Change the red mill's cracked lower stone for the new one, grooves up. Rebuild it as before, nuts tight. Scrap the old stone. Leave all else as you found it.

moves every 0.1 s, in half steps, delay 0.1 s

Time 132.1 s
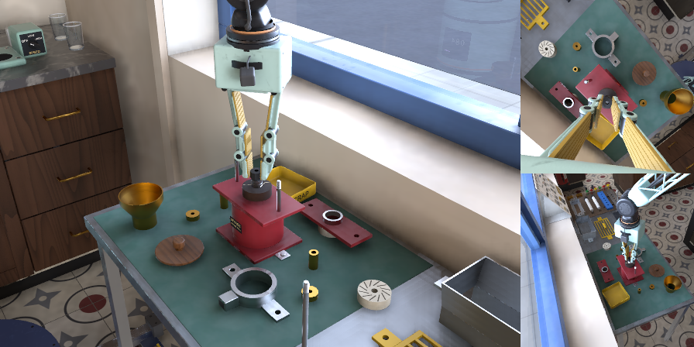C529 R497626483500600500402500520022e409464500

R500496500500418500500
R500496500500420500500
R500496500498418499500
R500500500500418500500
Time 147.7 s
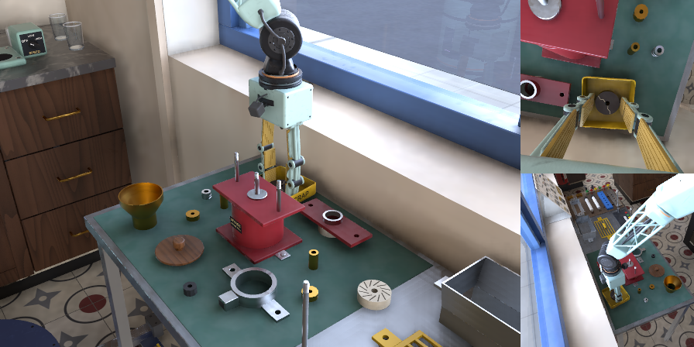C529 R509660524500600500438500578066e432487524

hold
R500482500
R501460498
R503442490501496498500
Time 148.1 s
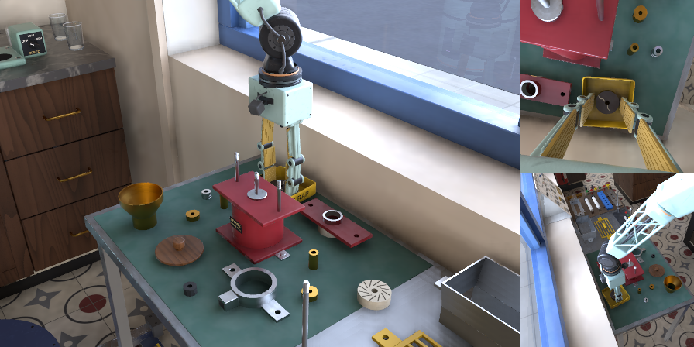C529 R509657524500600500438500578066e431486524

R509436475500488500504
R521436445500480500500
R536438419500474500500
R543450398501472503500
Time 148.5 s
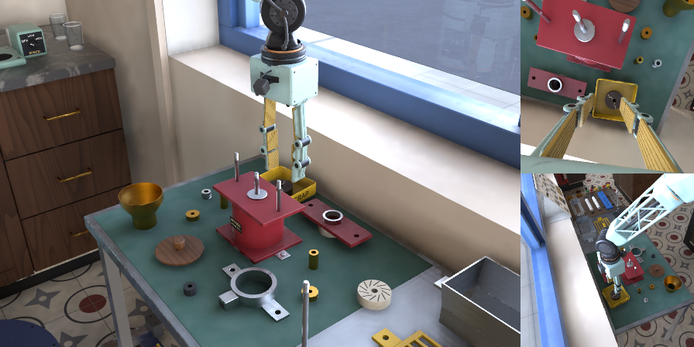C529 R513644516501600500430501571070e426479520

R547460391501472503500
R548470387500470500500
R548478385498470499500
R549484383498470499500
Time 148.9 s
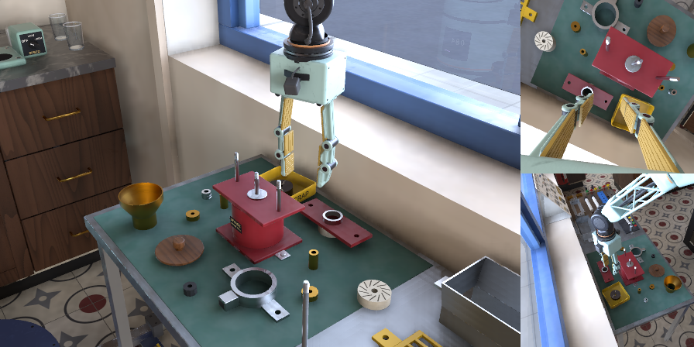C529 R522635493499600501416499554070e427482507

R550490381496472498500
R550496381496472498500
R550502381496470498500
R550514381497470496500
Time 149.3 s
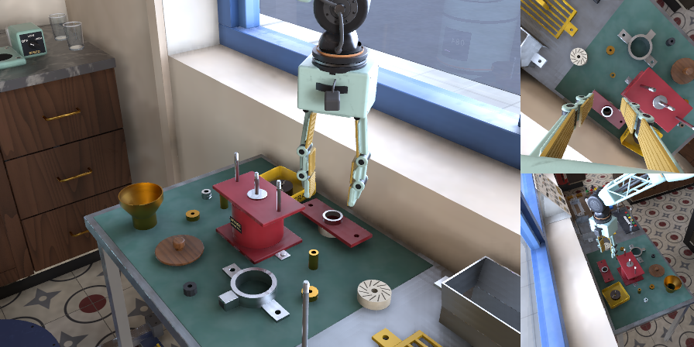C529 R533633469499600501406499535070e431491494

R549524383497472496500
R547538389497472496500
R544554399497472496500
R535572421497474496500
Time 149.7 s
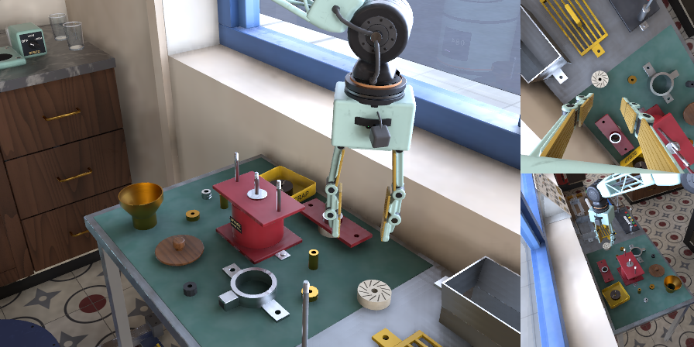C529 R543638445499600501401499514070e438508480

R524580445497476496500
R514570471497484496500
R506550489496492495500
R502528501
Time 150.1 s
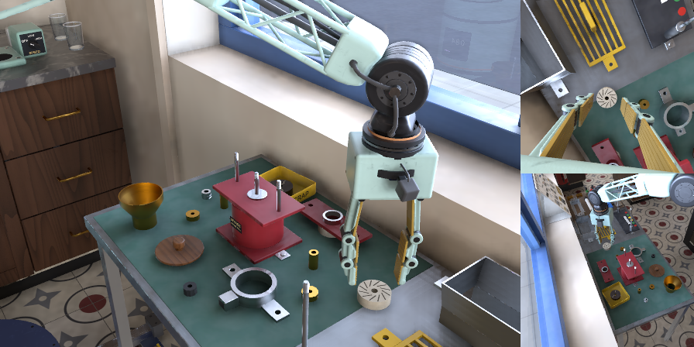C529 R547652435499600502400499499070e443526471

R501512503
R500502500498500499500
hold
hold
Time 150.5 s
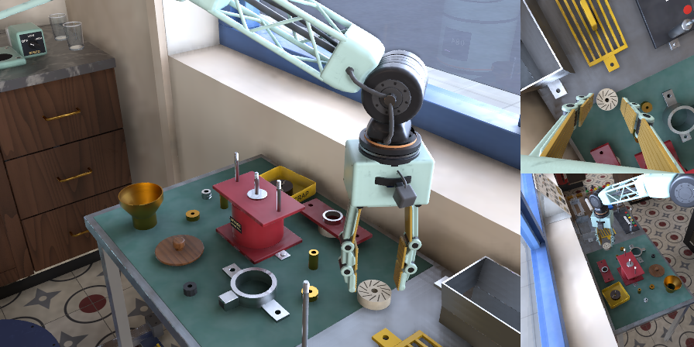C529 R547655435500600500400500498070e443526472

R500512500
R500522500
R500528500
R500524500
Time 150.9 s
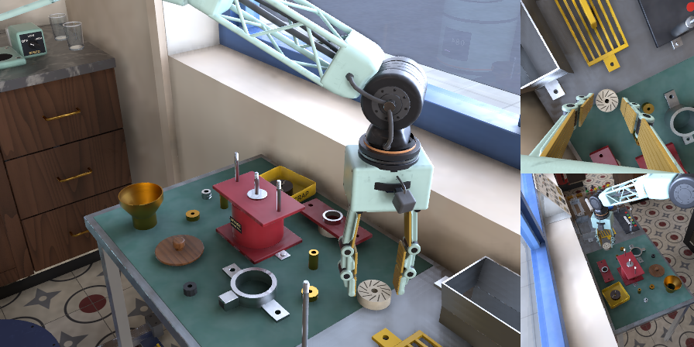C529 R547658435500600500400500498070e444528472

R502516501
R500510500
R500502500
R500502500500500500460
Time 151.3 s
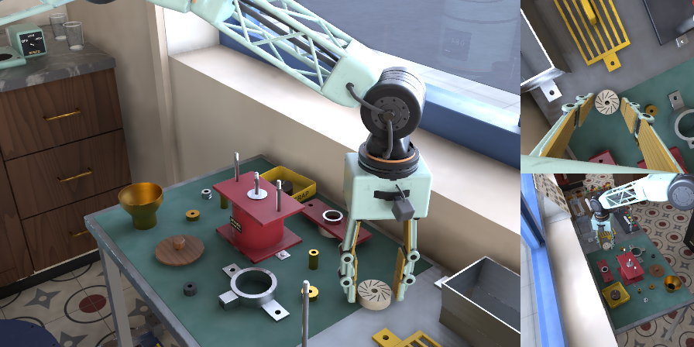C529 R547660435500600500400500498070e444530471

R500502500500500500460
R500502500500500500460
R500498500500500500460
R500500500500500500490
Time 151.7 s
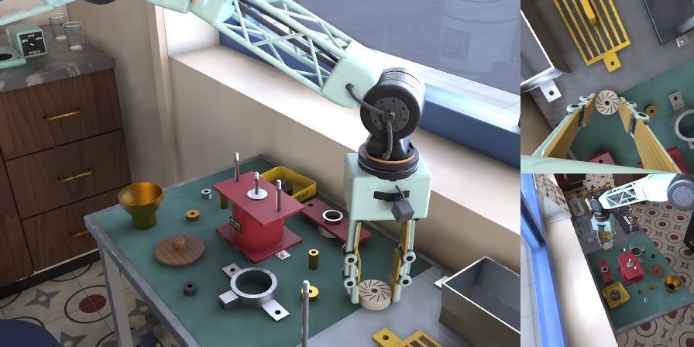C529 R547661435500600500400500498057e444530471

R500500500500500500490
R500500500500500500490
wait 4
R500478500
R500454500
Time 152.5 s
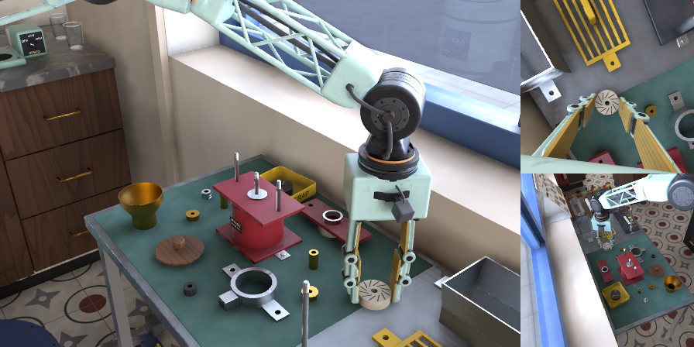C529 R547661435500600500400500498057e444530471

R500420500
R500404500
R496406503502496501500
R491420509502492501500
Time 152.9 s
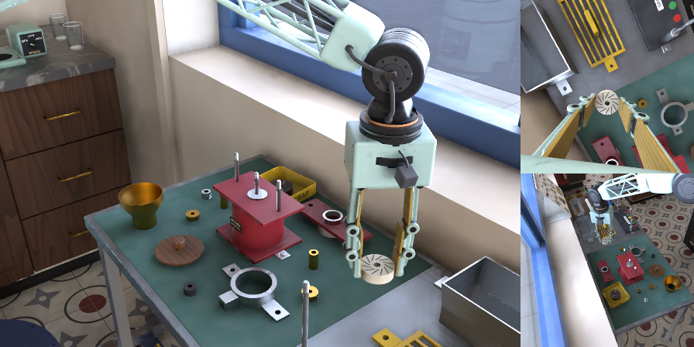C529 R547644435501600500400501498057e442522472

R471432527501480503500
R450428550499468502500
R431428567499462502500
R421434573501460503500
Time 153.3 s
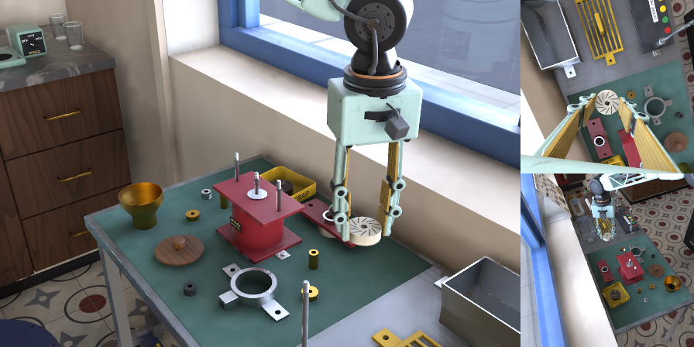C529 R539629443502600500402501480057e435505477

R416444577502460505500
R413448582502458505500
R411456586502458505500
R409462587502458505500
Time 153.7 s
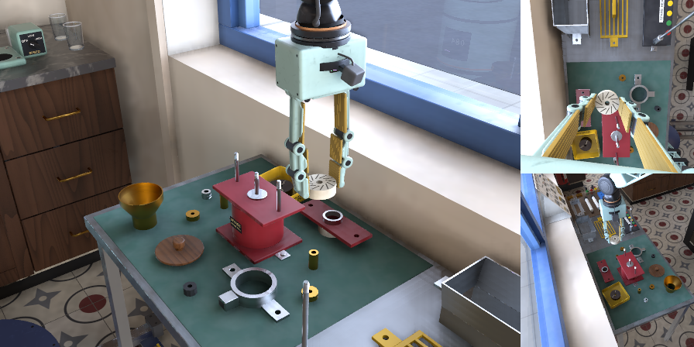C529 R521617459502600499412501452057e421480487

R409474587502458505500
R410488585503460506500
R425508570503466506500
R444528551503472506500
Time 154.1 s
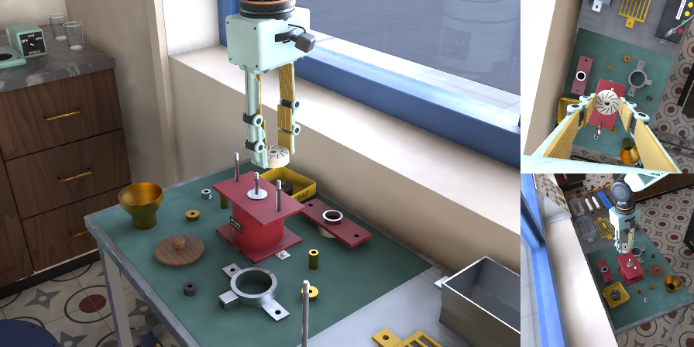C529 R502613477502600499431501428057e407462498

R470542529502480505500
R490546510503490504500
R499538502
R501528498502498501500
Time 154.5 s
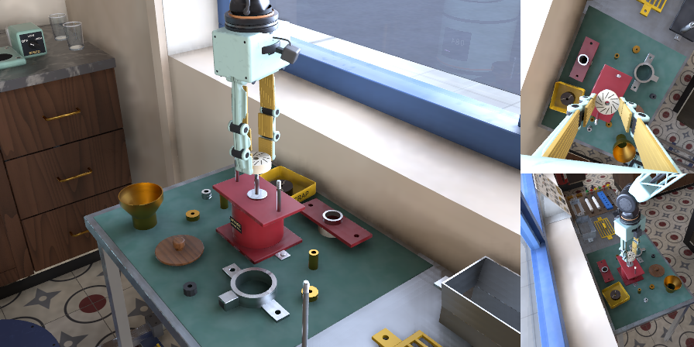C529 R496621483500600500440500420057e407461501

R500514500
hold
hold
hold
